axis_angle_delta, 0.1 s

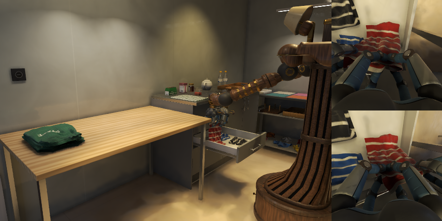R 741 -18 663, 0 44 -90, 70 64 32, 5, tips 0 -13 174, 10 -4 174, -2 11 174, -11 2 174. L 747 94 683, 1 -10 -99, -71 70 -8, 6, tips 0 14 173, 10 4 172, -1 -11 173, -11 -2 171. Base. Camera -445 1946 1319, 68 -69 -22, -71 -70 0

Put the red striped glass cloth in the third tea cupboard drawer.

right position: 0.8 0.0 -1.4; rotation: 0.03 -1.00 0.00 2.5; gripper: 0.0; thumb: 0.0 2.1 -1.6; index: -3.2 0.4 -2.7; middle: 0.2 -3.3 -2.7; ring: 3.3 -0.2 -2.7
left position: 1.0 0.1 -1.3; rotation: 0.02 -0.98 0.20 2.5; gripper: 0.0; thumb: 0.0 -2.0 -1.4; index: -2.8 -0.4 -2.2; middle: 0.1 3.0 -2.4; ring: 2.8 0.2 -2.2
base: 0.0 0.0 0.0
